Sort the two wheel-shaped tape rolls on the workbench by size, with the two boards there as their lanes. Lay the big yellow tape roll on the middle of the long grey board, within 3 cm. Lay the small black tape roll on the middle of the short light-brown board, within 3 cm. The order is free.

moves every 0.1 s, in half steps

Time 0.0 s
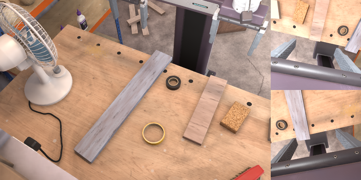C557 R482654422500600500414500550110e497562479 L562649379500600500414500550110e578560437

R500498503 L500498503500500500479
L488510506
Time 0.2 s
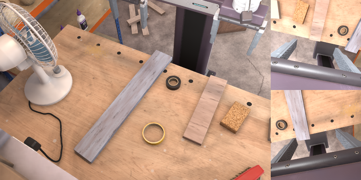C557 R482654422500600500414500550110e497562479 L562649379500600500414500550091e578560437

L467528510
L448546515500502500500
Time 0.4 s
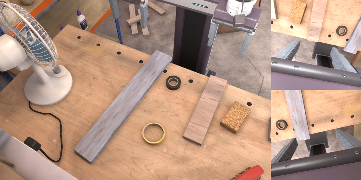C557 R482654422500600500414500550110e497562479 L558653380500600500414500550089e577560436

R499500502 L434558516500504500500
L427566519499504502500
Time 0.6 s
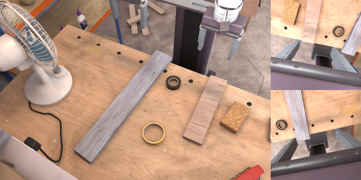C557 R482654422500600500414500550110e497562479 L551660382501600500414500552089e574561434

L424570519499504502500
L424570522499504502500
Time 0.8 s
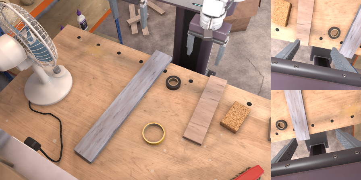C557 R482654422500600500414500550110e497562479 L543667384501600500415501553089e569563431

L424570522499504502500
L427572519500504503500
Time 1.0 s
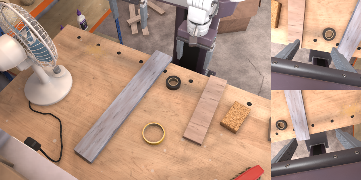C557 R482654422500600500414500550110e497562479 L535675386501600500416501554089e564566428

L431576517500504503500
L439582516499504502500
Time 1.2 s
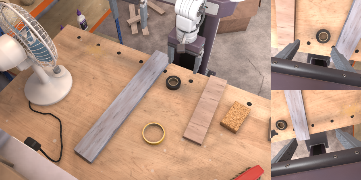C557 R482654422500600500414500550110e497562479 L528684388501600501417501555089e558571425

L449586513498504503500
L464582510
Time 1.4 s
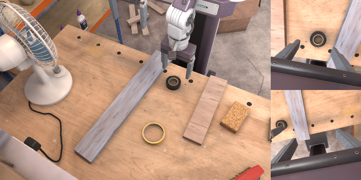C557 R482654422500600500414500550110e497562479 L523693389501600500417501556089e552576422

L483572505
L498550503
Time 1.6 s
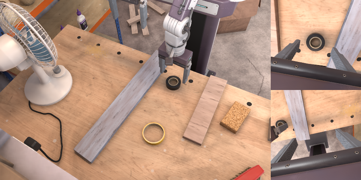C557 R482654422500600500414500550110e497562479 L521700389501600500417501556089e548581419

L502522501
hold
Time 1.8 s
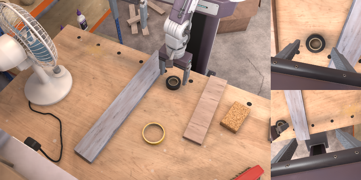C557 R482654422500600500414500550110e497562479 L521702389500600500417500556089e547583418

hold
hold
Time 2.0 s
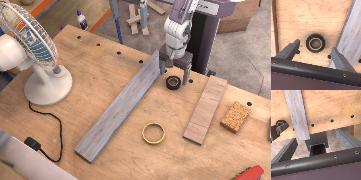C557 R482654422500600500414500550110e497562479 L521702389500600500417500556089e547582418

hold
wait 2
L500496503
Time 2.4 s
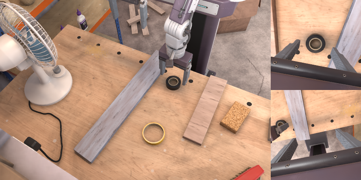C557 R482654422500600500414500550110e497562479 L521702389500600500417500556089e547582418

hold
hold
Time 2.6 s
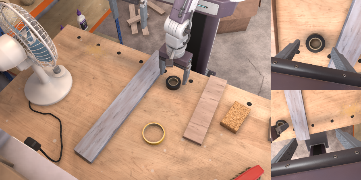C557 R482654422500600500414500550110e497562479 L521702389500600500417500556089e547582418

L502502501
L502514501
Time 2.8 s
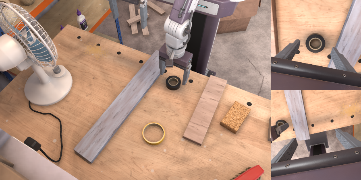C557 R482654422500600500414500550110e497562479 L521702389500600500417500556089e547582418

L502526501
L502532501
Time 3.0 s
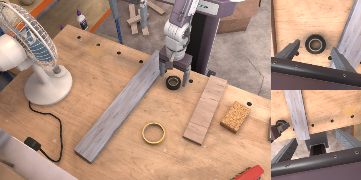C557 R482654422500600500414500550110e497562479 L521706389500600500417500556089e546584417

L500532503
L499528502500500500500
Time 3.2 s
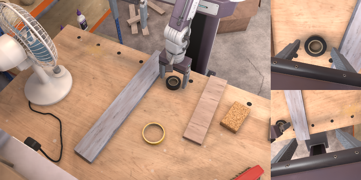C557 R482654422500600500414500550110e497562479 L521709390500600500417500556089e545587416

L502520501
L502510501
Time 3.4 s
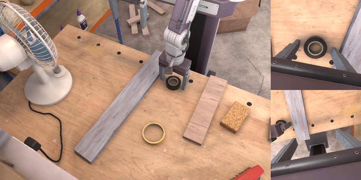C557 R482654422500600500414500550110e497562479 L522711389500600500417500556089e544589415

hold
hold
hold
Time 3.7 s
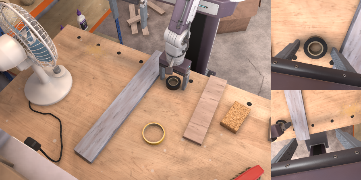C557 R482654422500600500414500550110e497562479 L521711389500600500417500556089e544589414

L502498501500500500460
L502498501500500500460
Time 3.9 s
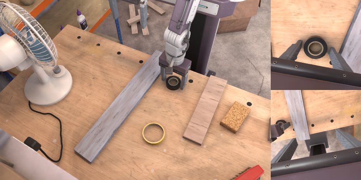C557 R482654422500600500414500550110e497562479 L522711389500600500417500556063e544589414

L500498500500500500460
L499498502500500500490
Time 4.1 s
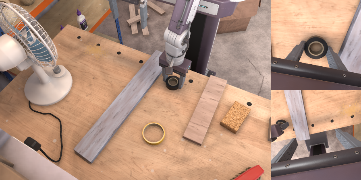C557 R482654422500600500414500550110e497562479 L521711389500600500417500556061e544589414

L500492503500500500490
L500478503500500500490
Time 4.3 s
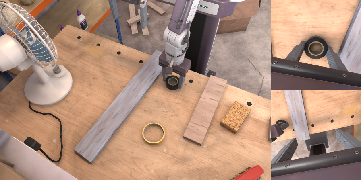C557 R482654422500600500414500550110e497562479 L521710389500600500417500556061e544589415

L503462500
L506448499
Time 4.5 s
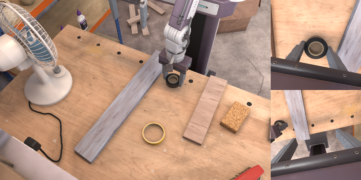C557 R482654422500600500414500550110e497562479 L522706389500600500417500556061e545586416

L509442495
L514446488
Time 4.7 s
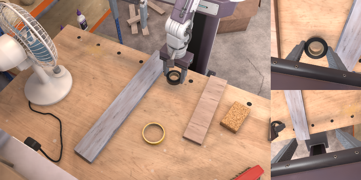C557 R482654422500600500414500550110e497562479 L523700388500600500418500557061e548582418

L516462487500500500500
hold
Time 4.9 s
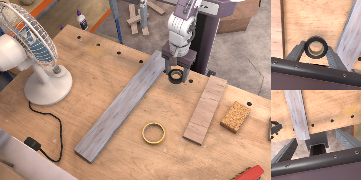C557 R482654422500600500414500550110e497562479 L524696387500600500418500557061e550580418

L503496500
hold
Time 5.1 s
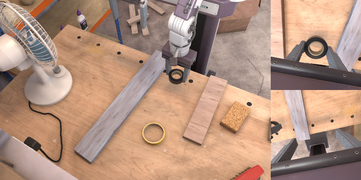C557 R482654422500600500414500550110e497562479 L524696387500600500418500557061e550579418

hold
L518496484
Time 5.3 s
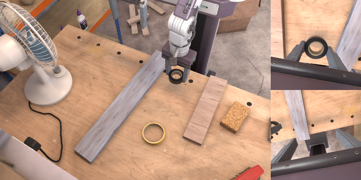C557 R482654422500600500414500550110e497562479 L524696386500600500418500557061e550579419

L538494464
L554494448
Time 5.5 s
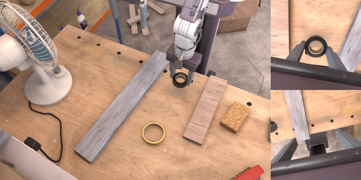C557 R482654422500600500414500550110e497562479 L529696382500600500418499557053e553579416

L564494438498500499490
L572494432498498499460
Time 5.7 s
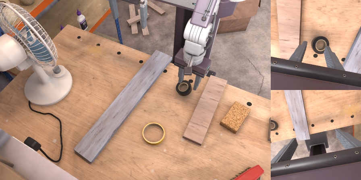C557 R482654422500600500414500550110e497562479 L536695374500600500417499556051e557580413

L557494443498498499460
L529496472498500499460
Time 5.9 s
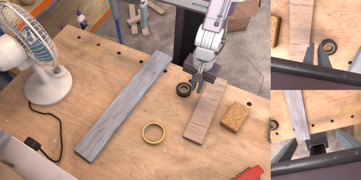C557 R482654422500600500414500550110e497562479 L541695369499600500417499556011e560581410

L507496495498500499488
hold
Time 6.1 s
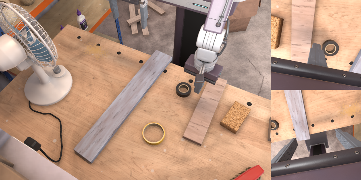C557 R482654422500600500414500550110e497562479 L541695368500600500417500556000e561582410

hold
hold
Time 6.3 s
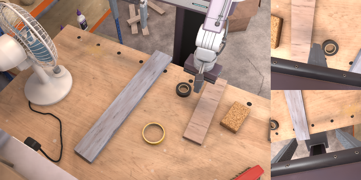C557 R482654422500600500414500550110e497562479 L541695369500600500417500556000e561581410

L489506514500500500540
L478514528500500500540
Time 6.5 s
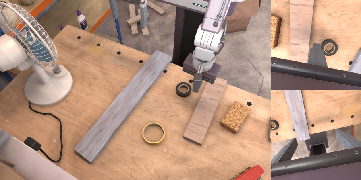C557 R482654422500600500414500550110e497562479 L540696370500600500417500556000e560581410

L466522540500502500540
L461524543500502500540
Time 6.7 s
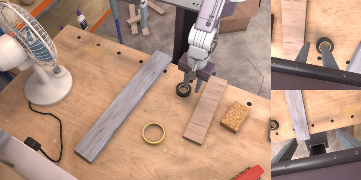C557 R482654422500600500414500550110e497562479 L536698375500600500417500556043e558582411

L464522543500502500540
L473516535500500500540
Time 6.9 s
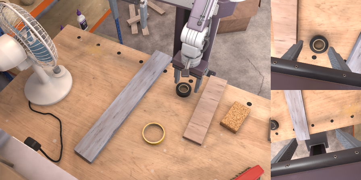C557 R482654422500600500414500550110e497562479 L532701379501600500418501557083e554583412

L485508519500500500518
L495502509
